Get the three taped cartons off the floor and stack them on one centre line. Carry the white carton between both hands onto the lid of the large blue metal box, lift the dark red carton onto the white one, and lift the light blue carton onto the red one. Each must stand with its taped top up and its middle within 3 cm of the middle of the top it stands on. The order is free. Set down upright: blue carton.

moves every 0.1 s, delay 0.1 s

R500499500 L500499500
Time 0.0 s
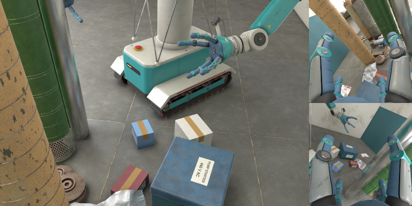C538 R419586523561507421423524442126t500427623i572500623m500572623r428500623e439594614 L527594430407507464463485592126t500573623i573500623m500427623r427500623e617548492

Li502500499r498500499
Li508500496r492500496
Li514500492r486500492
Li520500488r480500488
Li515500491r485500491
Li511500492r489500492
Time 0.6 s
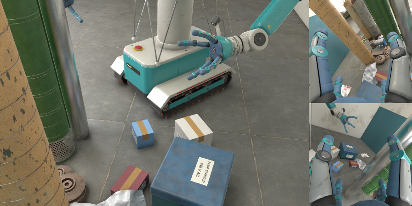C538 R419586523562507421423524442126t500427623i572500623m500572623r428500623e439594614 L527594430407507464463485592126t500573623i585500617m500427623r415500617e617548492

hold
hold
hold
R501502500e495500507 L501501501e502495491
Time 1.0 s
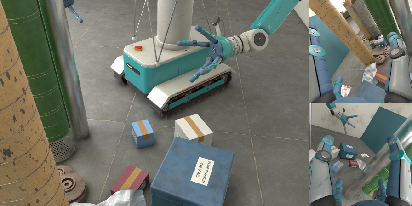C538 R419586523561507421423524442126t500427623i572500623m500572623r428500623e439594614 L527594430407507464463485592126t500573623i596500609m500427623r404500609e617548492

R501508501e487502516 L501507501e504490476
R500512501e483505519 L501512501e503490469
R500508500e483504515 L500509500e501492471
R500500499e487499510 Le500492478
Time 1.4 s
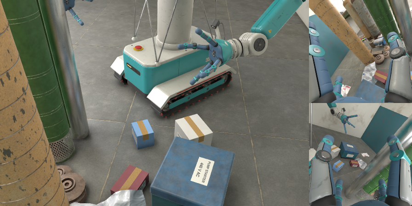C538 R419590523561507421423525442126t500427623i572500623m500572623r428500623e435595619 L527598431407507464463485592126t500573623i596500609m500427623r404500609e618545484

Re494497505
L500498500
hold
hold
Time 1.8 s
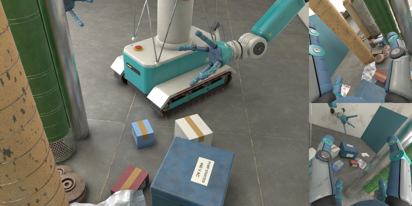C538 R419590523561507421423524442126t500427623i572500623m500572623r428500623e431594622 L527598430407507463463485592126t500573623i596500609m500427623r404500609e618543478

L493512505501501495500t500495500m500505500
L486525511502501489500
L481534516503502485500t500495500m500505500
L477539518503502483500m500501500
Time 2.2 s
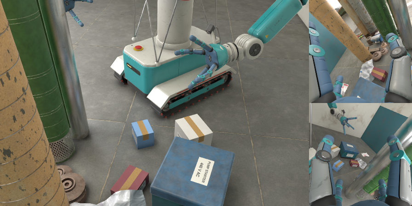C538 R419591523561507421423524442126t500427623i572500623m500572623r428500623e431594622 L524604432408515464463487592124t500569623i596500609m500431623r404500609e617545478

L476541518504502482500t500491502i499500501m500514503r501500501
L476542519504503481500t500499500i500500499m500502500r500500499
L476542519504503481500t500492502i499500501m500514502r501500501
L476542519504502482500t500503499i500500499m500496498r500500499
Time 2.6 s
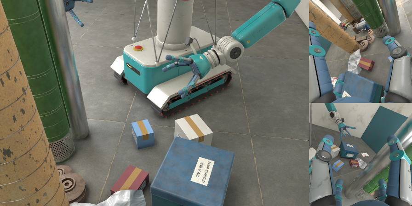C538 R419591523561507421423524442126t500427623i572500623m500572623r428500623e431594622 L513623441414540469463492592110t500562624i596500609m500439625r404500609e612558480

L477544518503502483500t500494501i501500499m500509501r499500499
L479546517503502483500t500504498i503500498m500493498r497500498
L480547515503502484500i502500498r498500498
L482547514503502486500i502500498m500492498r498500498
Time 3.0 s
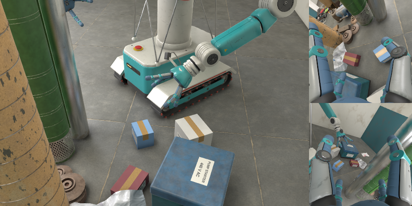C538 R419591523561507421423524442126t500427623i572500623m500572623r428500623e431594622 L503644449427563474464496593104t500560625i594500611m500443625r406500611e601574486

L484549513503502488500e467528501
L485549511503501489500t500501500i501500499r499500499e465526499
L484546507502501491500e464523498
L483542504501501493500e465520497
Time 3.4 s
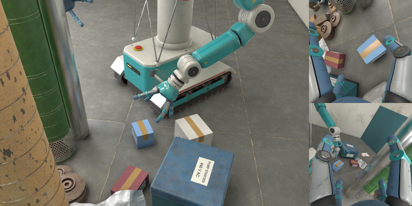C538 R419591523561507421423524442126t500427623i572500623m500572623r428500623e431594622 L496666454439577479466499594116t500565623i596500609m500435623r404500609e586587488

L485534500
L487524497500500498500
L493512498
hold
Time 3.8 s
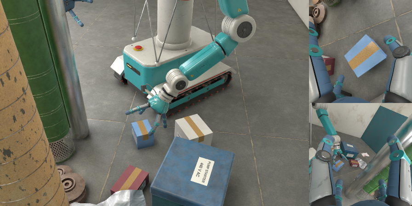C538 R419591523561507421423524442126t500427623i572500623m500572623r428500623e431594622 L490682455444581480467500594117t500565623i596500608m500435623r404500608e573594486

hold
L500498500
hold
hold
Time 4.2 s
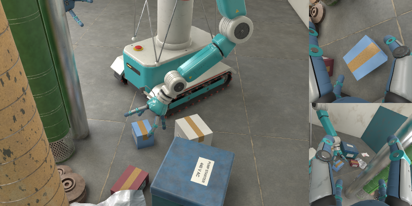C538 R419591523561507421423524442126t500427623i572500623m500572623r428500623e431594622 L489683454445581480467500594117t500565623i596500608m500435623r404500608e572595486

L500498500
hold
L500498500
hold
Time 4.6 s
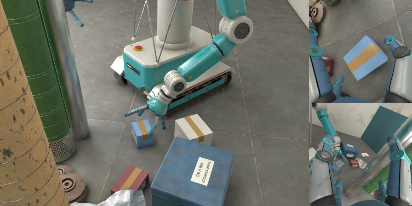C538 R419591523561507421423524442126t500427623i572500623m500572623r428500623e431594622 L489683454445581480467500594117t500565623i596500608m500435623r404500608e572595486

hold
hold
L500500500t500494500m500506500
L499502499
